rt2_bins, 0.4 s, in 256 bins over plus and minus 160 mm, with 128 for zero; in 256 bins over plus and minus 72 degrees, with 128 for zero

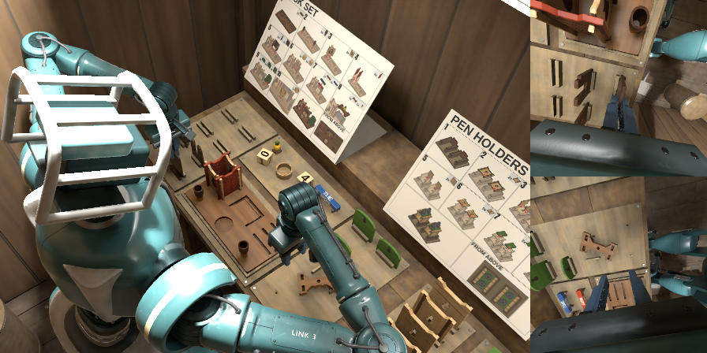R 322 -196 159, 0 0 -100, -100 5 0, 36. L 322 271 91, 0 1 -100, -99 11 0, 5. Base. Camera -95 -573 1191, 40 45 -80, 74 -67 -1

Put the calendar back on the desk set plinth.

0 128 128 128 128 128 128 172 138 99 183 128 128 128 255 128 128 128
